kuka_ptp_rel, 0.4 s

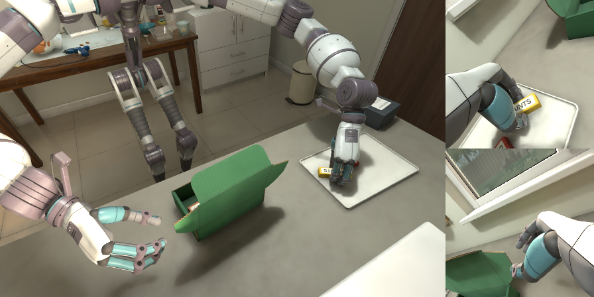R joints 67 65 -54 98 84 -18 55, 805 -292 948, 24 83 -51, 96 -27 1, 37, tips 21 29 153, 30 87 154, 6 86 155. L joints 91 45 -77 72 91 -46 -27, 871 270 804, 0 0 -100, -70 71 0, 25, tips 22 -34 153, 30 -79 155, 6 -79 154. Torso joints 455. Base. Camera 1101 -300 1420, -61 39 -69, 58 82 -5

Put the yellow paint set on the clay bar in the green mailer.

R: PTP_REL {A1 -0.02, A2 0.05, A3 0.01, A4 0.05, A5 0.01, A6 0.03, A7 0.01}
R: GRIP(36.9)
L: PTP_REL {A1 0.59, A2 0.41, A3 0.22, A4 0.82, A5 -0.24, A6 -0.74, A7 0.73}
L: GRIP(10.3)
L: SET_index({index_x 0.0, index_y 1.1, index_z -0.2})
L: SET_middle({middle_x 0.0, middle_y 0.9, middle_z -0.2})
